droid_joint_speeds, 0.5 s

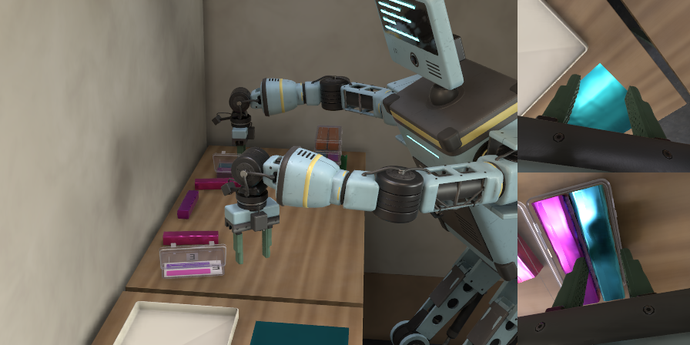R joints 105 75 -83 56 -90 84 2, 457 -693 52, -1 0 -100, -37 -93 0, 39. L joints 122 17 -86 53 89 -96 -44, 657 165 158, -1 1 -100, -99 -17 1, 55. Torso joints 385. Base. Camera 1060 1621 950, -26 -89 -37, -96 28 0

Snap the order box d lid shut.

[0.33, 0.01, 0.07, 0.26, -0.12, 0.39, 0.25, 0.43, -0.01, 0.00, 0.00, -0.01, 0.00, 0.00, 0.00, 0.50, 0.003, 0.000, 0.000, 0.000]
